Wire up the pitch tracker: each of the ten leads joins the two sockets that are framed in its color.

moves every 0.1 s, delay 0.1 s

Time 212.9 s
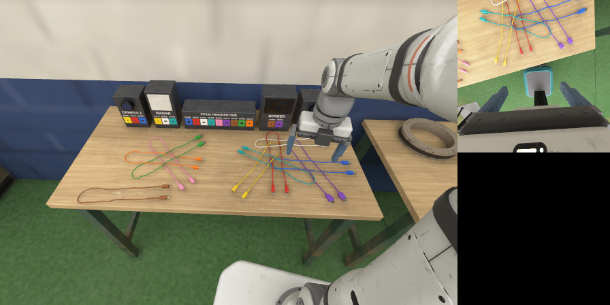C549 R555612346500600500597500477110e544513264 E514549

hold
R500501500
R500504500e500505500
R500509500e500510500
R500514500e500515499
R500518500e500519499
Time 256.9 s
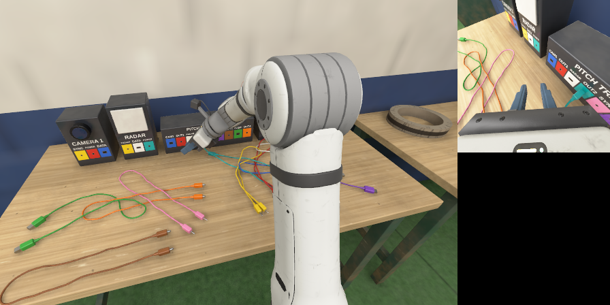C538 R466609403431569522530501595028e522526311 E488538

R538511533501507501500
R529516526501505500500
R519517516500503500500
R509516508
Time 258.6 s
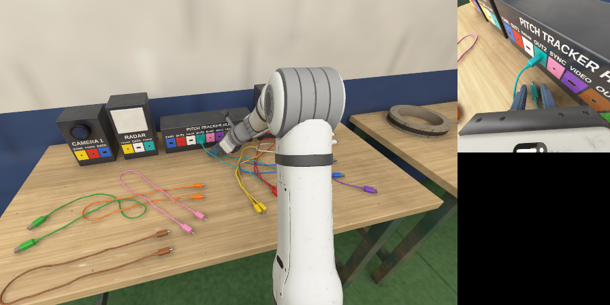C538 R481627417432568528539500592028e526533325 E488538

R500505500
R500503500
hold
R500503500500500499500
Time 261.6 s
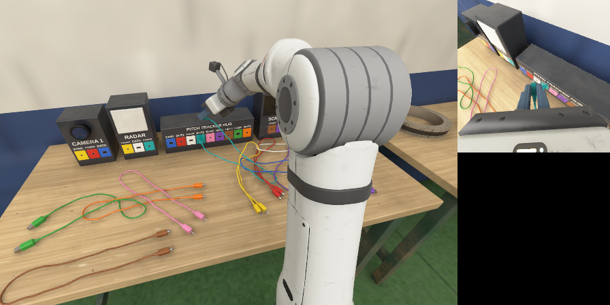C538 R473579411441569542558500581012e524520297 E488538

R458463493500516500500
R450478491500517501500
R446493490500517501500
R447512490500517501500
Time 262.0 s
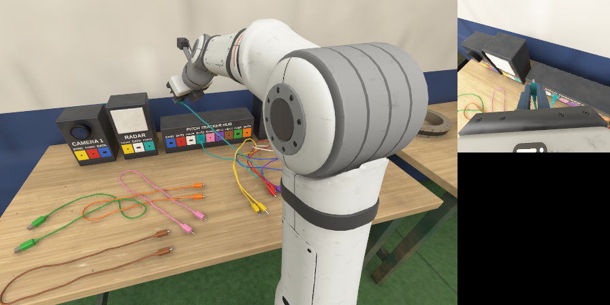C538 R453569407453569556576500565012e519519291 E488538

R452527491500517501500
R462540492500516501500
R470549493499515500500
R476555495499515500500
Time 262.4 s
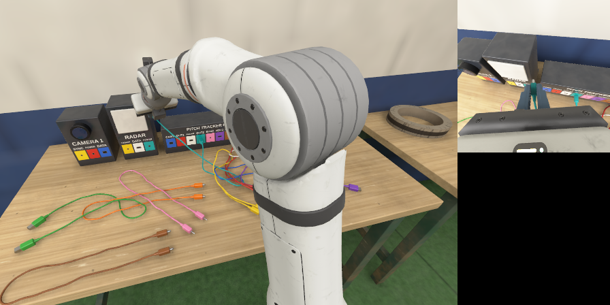C538 R436584404468569565590500545012e510521295 E488538

R479556496499514500500
R483552498500512501500
R487547500500509500500
R491539503500506500500
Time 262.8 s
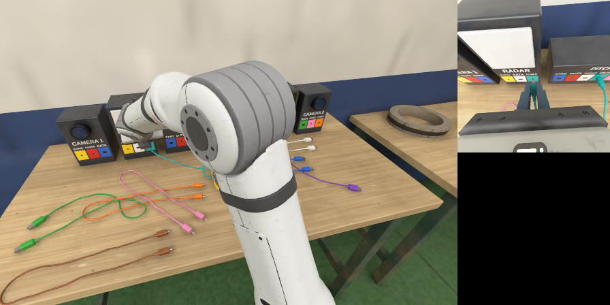C538 R428607404480569570596500528012e498527302 E488538

R494531507500504500500
R497520508
R498511507
R500504504
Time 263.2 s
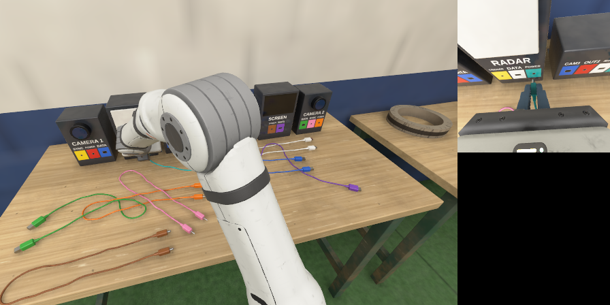C538 R426616407482569571597500525012e493531307 E488538

hold
hold
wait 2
R500499503499501500500
R499498506
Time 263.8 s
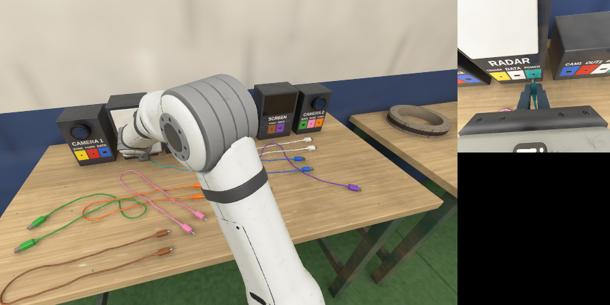C538 R426617407482569570597500524012e493531308 E488538

R499498507
R499498506
R499499505
R499500505
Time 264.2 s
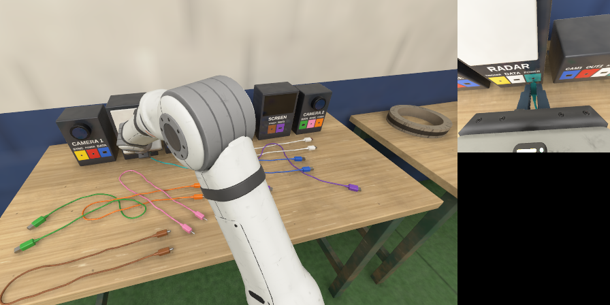C538 R426616410483569570597500524012e492532309 E488538

R499500505
R499499506
R498500507
R498500509
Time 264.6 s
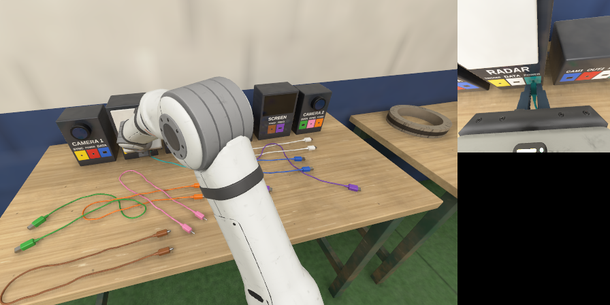C538 R426616411483570570597500524012e492533310 E488538

R498501510502500501500
R497501511
R498501510
hold
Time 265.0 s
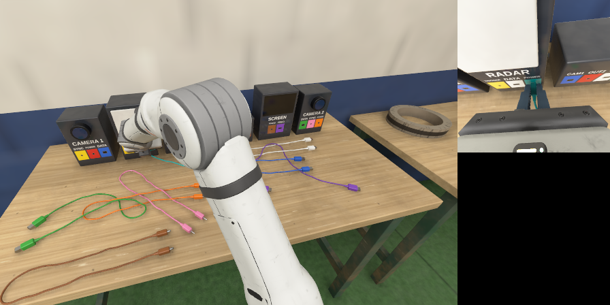C538 R425616413482569570597500524012e491533312 E488538

hold
R499500505
R499500503501500500500
R500500501
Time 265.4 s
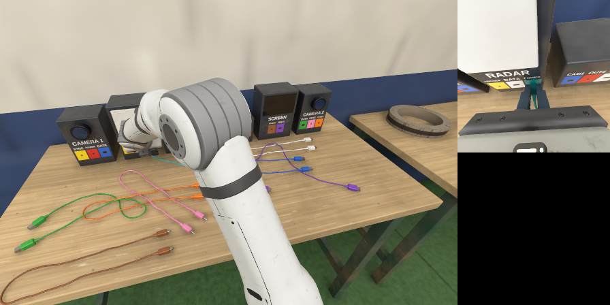C538 R425616412482569570597500524012e491533311 E488538

R500499499500500500500
hold
hold
R501499499500500500510
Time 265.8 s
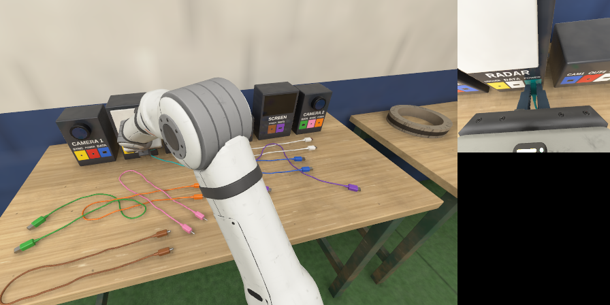C538 R425616412483569570597500524012e492533310 E488538

hold
hold
R500500499
R500499498
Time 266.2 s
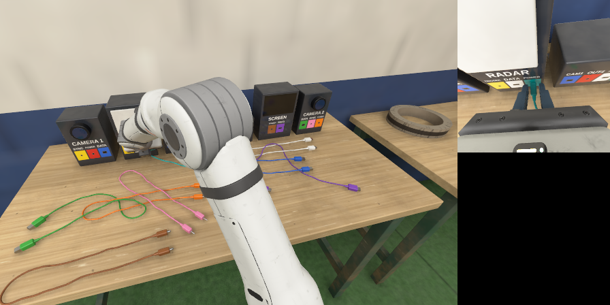C538 R426616412482569570597500524022e492533310 E488538

R502492494
R507485489500502500500
R522483481500510500500
R537485475500520499503
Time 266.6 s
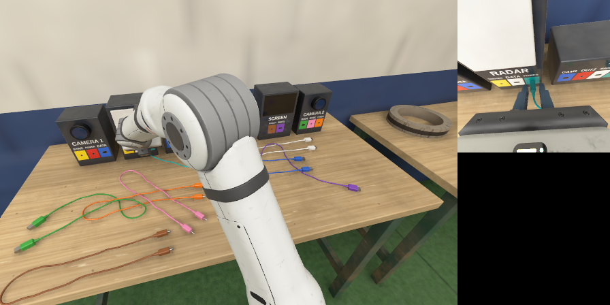C538 R430611407487569571598500518022e495529305 E488538

R544490475499527499500
R544496479499530500500
R542500483500532500500
R539500483500532499500
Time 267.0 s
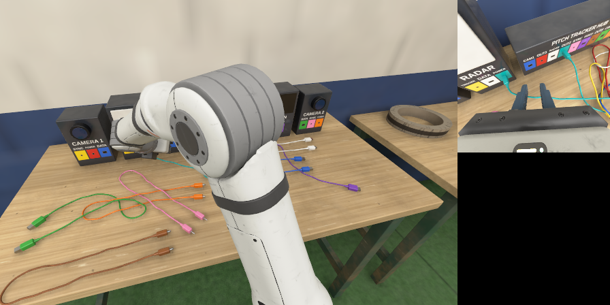C538 R448609398516569570597501476025e498526299 E488538

R536500484499532499500
R535500485499532500500
R534501485500532500500
R533500485500532499500
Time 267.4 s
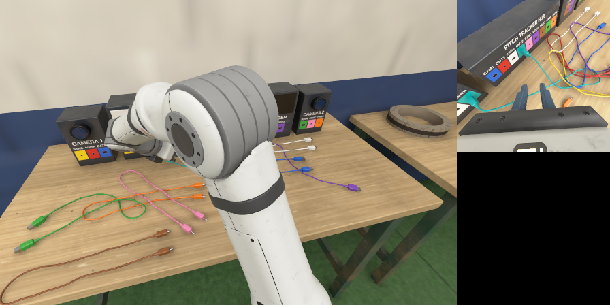C538 R463609391546570555576501436025e496527301 E488538

R533500486499532499500
R532500486499531500500
R532500486500531500500
R532500486500531500500
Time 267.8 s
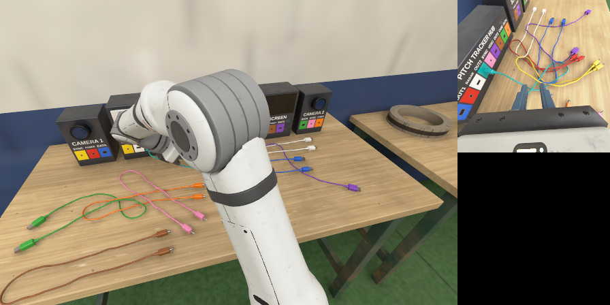C538 R479609384567570525534500406025e496529306 E488538

R533500486500532500500
R533500485499531500500
R534499485499531500500
R535500485500531500500
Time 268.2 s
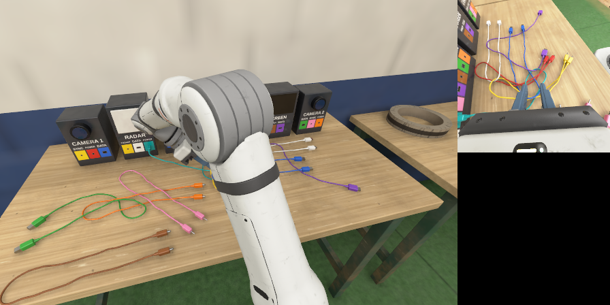C538 R491609378570571496494500400025e499531311 E488538

R536501484500531499500
R538502482500531500500
R541504481500530500500
R542506481500529500500
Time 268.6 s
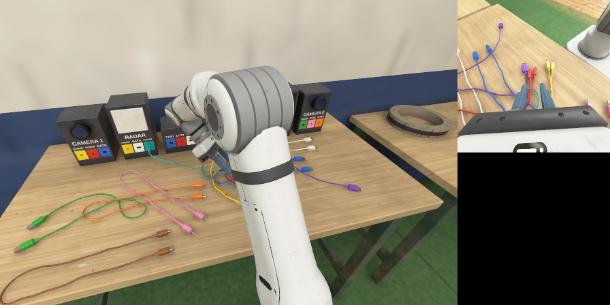C538 R508610371561571465450500413025e508530315 E488538

R537511483500524500500
R530516487500518500500
R518517492500510500500
R507514496500504500500
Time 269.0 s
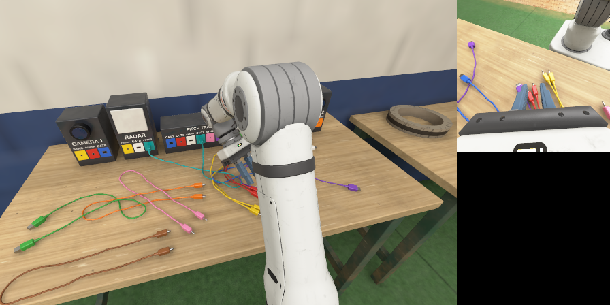C538 R520616365549571449428500430025e515530317 E488538

R501508499
hold
hold
R500500500500500500500
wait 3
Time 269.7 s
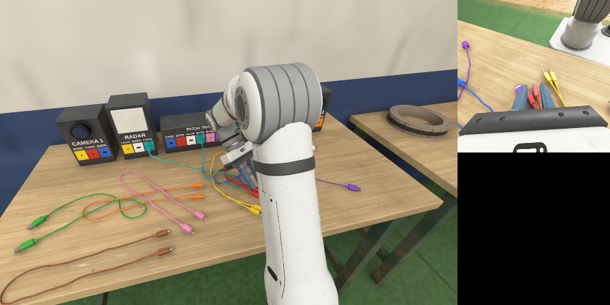C538 R521618365549571449428500431025e515530318 E488538

R501501498500499500500
R503503496500496500500
R505506493500491500500
R506508491500487500500
R507510491500488500500
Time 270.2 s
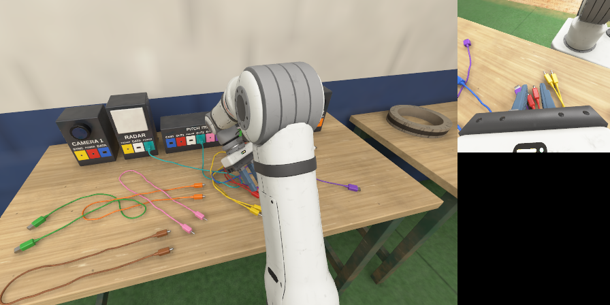C538 R522620363553571454434500425025e515528315 E488538

R506510492500491500500
R503512495500495500500
R500513499
R496510503
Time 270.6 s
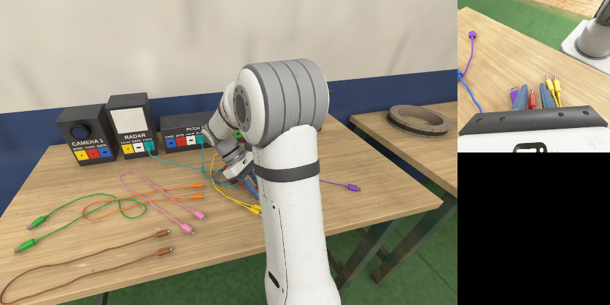C538 R524625360558571460443500418025e514528314 E488538

R492505505
R491501505
R493501505
R495501504
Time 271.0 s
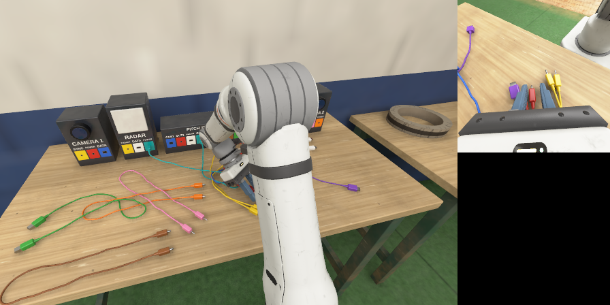C538 R521627362558571460443500418025e512530316 E488538

R496501503
hold
hold
hold
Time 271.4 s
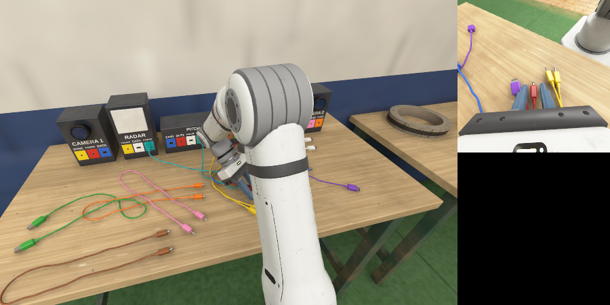C538 R520627363558571460443500418025e512530317 E488538

R498501501
R497502501
R495503501
R494504501500501501500
R494505501
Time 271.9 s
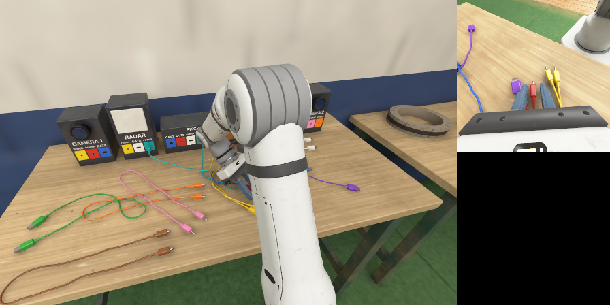C538 R519627363559570460443501418025e511530318 E488538

R495505501500501501475
hold
R497505501
hold
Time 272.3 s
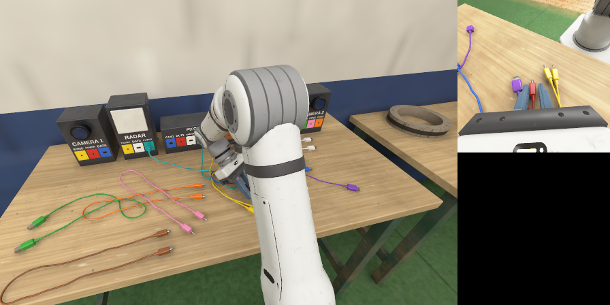C538 R518627364558570459442502419013e511531318 E488538

R499504500
R499501500
R499495500
R499484500
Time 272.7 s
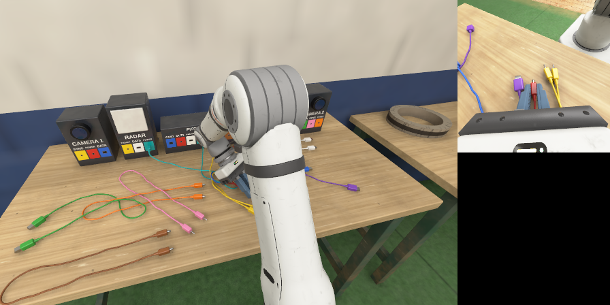C538 R518627363558571459442501419012e511530317 E488538

R500475500
R500476500
R500482500
R500490500
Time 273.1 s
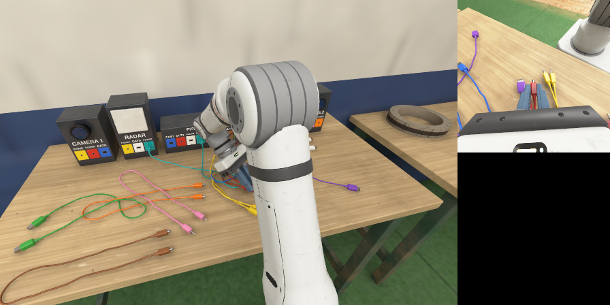C538 R518617363557571459442500419012e513528313 E488538

hold
hold
hold
R511497498
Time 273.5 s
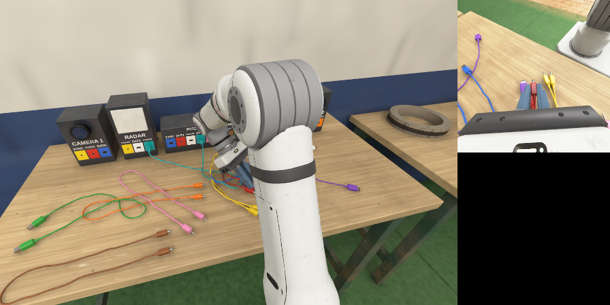C538 R518616363557571459442500419012e513528313 E488538

R524494496
R540490493
R551487492
R559485491
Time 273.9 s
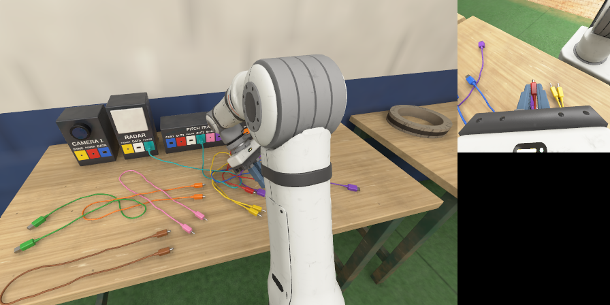C538 R533612361557571459442500419012e520524307 E488538

R561484490500499500500
R561484490500498500500
R561485490500497499500
R561485490499494499500
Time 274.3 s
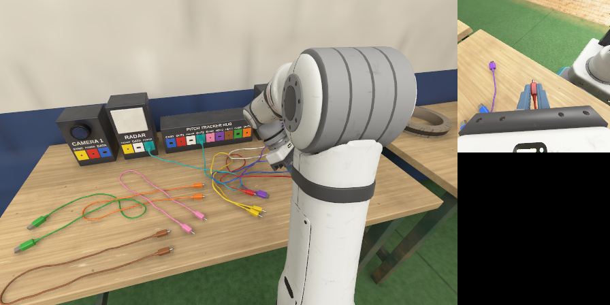C538 R563605356558571460444500417012e528521298 E488538

R561485491500491499500
R561484491500489499500
R559483491500488499500
R547475491500487499500
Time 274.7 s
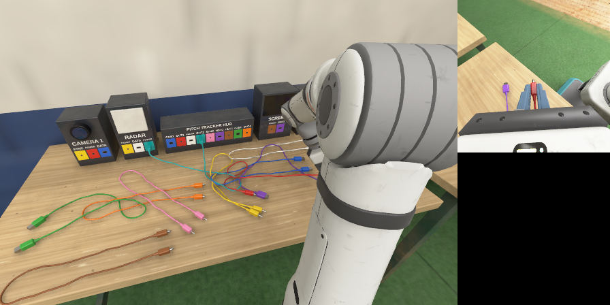C538 R585599352563571468456499410012e533518289 E488538

R528467492500486499500
R492466496500485499500
R460469501500485499500
R444472503500484499500
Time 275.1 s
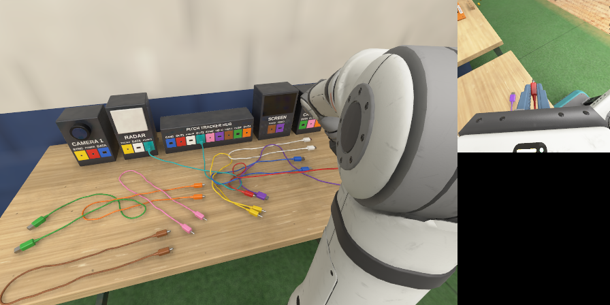C538 R584586350569570483476500403012e530516274 E488538

R442473503500484500500
R442474503500484500500
R441474503500483500500
R441474503499482500500
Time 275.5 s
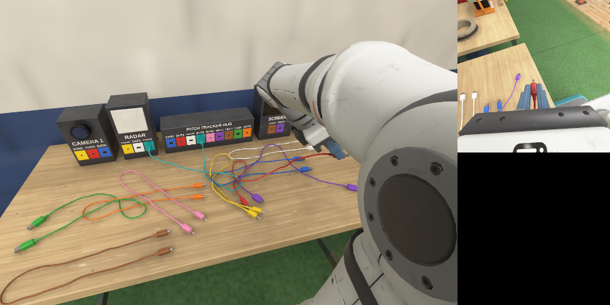C538 R560574351572569500500500400012e530517261 E488538

R441474503500482500500
R441474504500482500500
R441476504500481500500
R439480506500481500500
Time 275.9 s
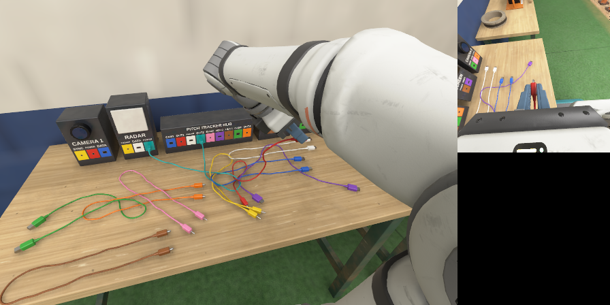C538 R535563353570569520528500404012e534517258 E488538

R438486507500481500500
R438500511500480500500
R439512514500480500500
R439519516500480500500
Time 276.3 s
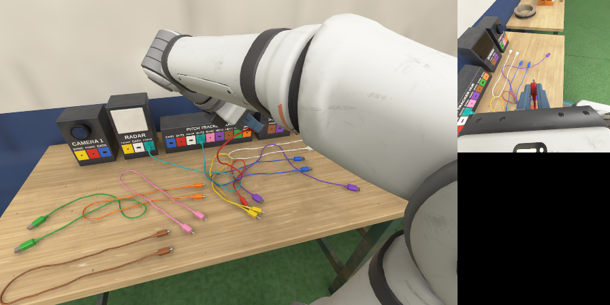C538 R509562357562568539554500416012e533516264 E488538

R439521516500480500500
R440522516500480500500
R440522516500480500500
R440522516500480500500
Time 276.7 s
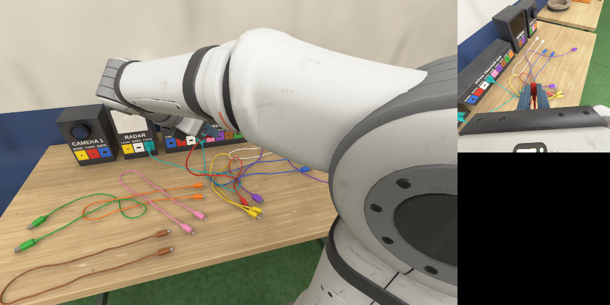C538 R484571364549568555576499435012e525516272 E488538

R440522515501480501500
R439522516501480501500
R440522516500481501500
R440522516500481500500
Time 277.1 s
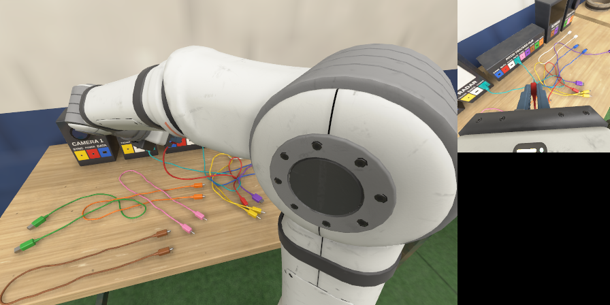C538 R459580370531567567591499458012e514518279 E488538

R440522516501482500500
R440522516501482501500
R439522516500483501500
R440522516500484501500
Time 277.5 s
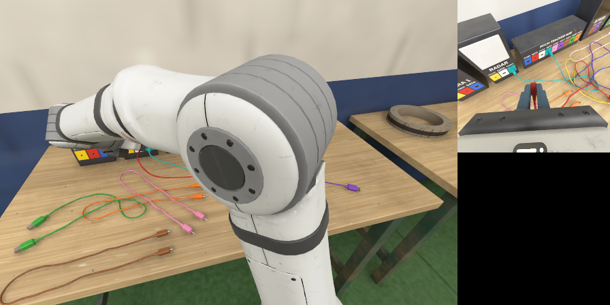C538 R434588377513566574599499483012e501522287 E488538

R440523516500484501500
R440522515500485501500
R440521515501486500500
R440522516501486500500
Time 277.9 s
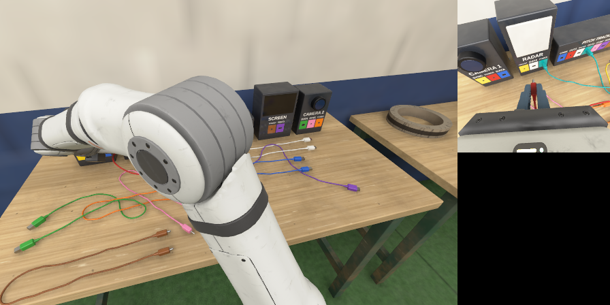C538 R406598385496566575600499507012e486529295 E488538

R441523517500487501500
R444523516500489501500
R450524515500491501500
R465526513501493501500
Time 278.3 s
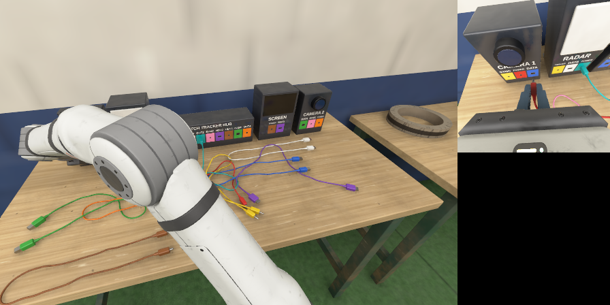C538 R386606391485566573598499521012e472542303 E488538

R480527512501495501500
R491522511
R496515509
R499507505
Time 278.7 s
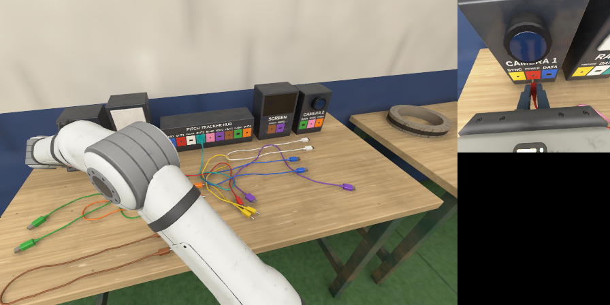C538 R380616395482566573597499525012e466548307 E488538

R500502502
hold
hold
hold
R500499501499501500500
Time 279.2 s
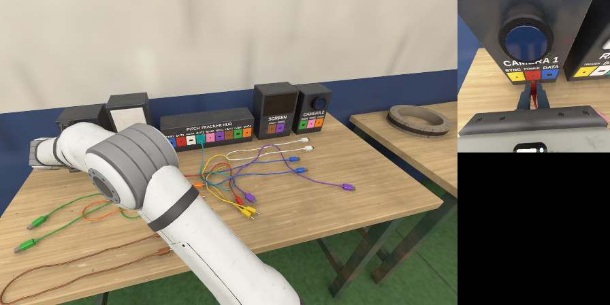C538 R380616396482566573597500525012e466548308 E488538

R499498503
R499499505499501500500
R499500505
R498500505
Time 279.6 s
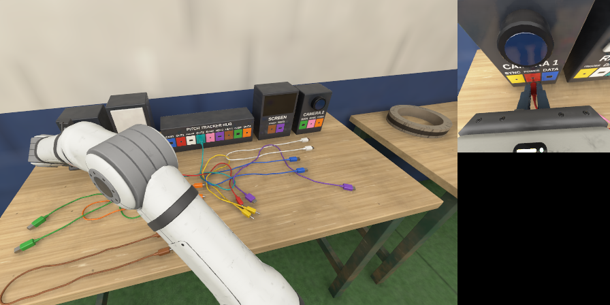C538 R380616398483567573597500524012e465550309 E488538

R498500505
R499500505
R499500506501500501500
R499501507
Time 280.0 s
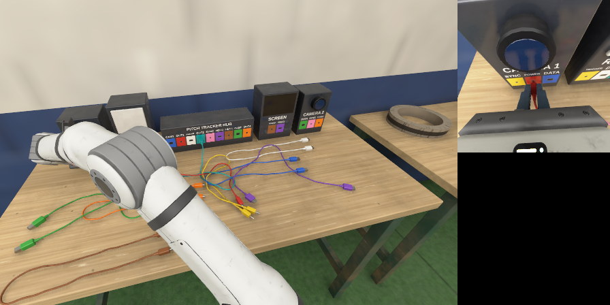C538 R379616399482566573597500524012e465551310 E488538

R499501508
R498501509501500500500
R498501509502500500500
hold
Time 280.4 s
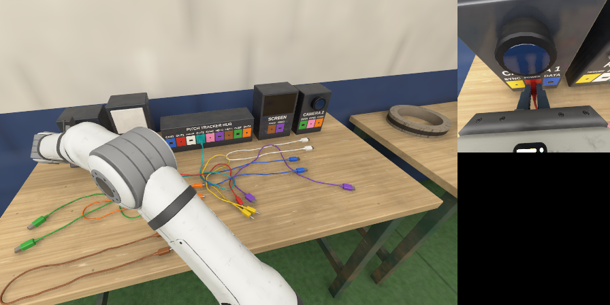C538 R378616401482566573597500524012e464552311 E488538

hold
R499501506
R500500504500500500500
R500500501
R501500500
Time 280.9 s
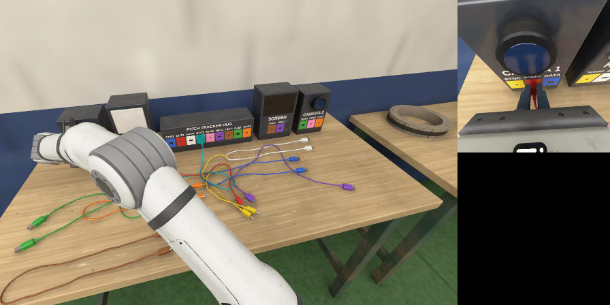C538 R379616400482566573597500524012e465551310 E488538

R501500499
hold
hold
R501500499499501500510
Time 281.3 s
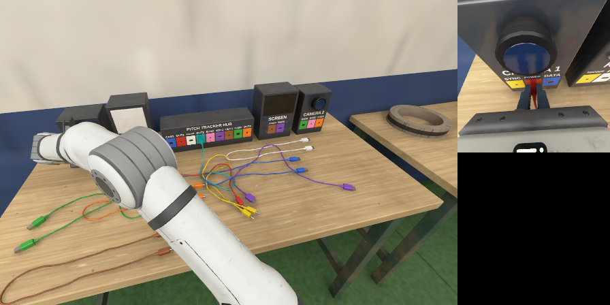C538 R379616400482566573597500524012e465551310 E488538

hold
hold
hold
R501495497
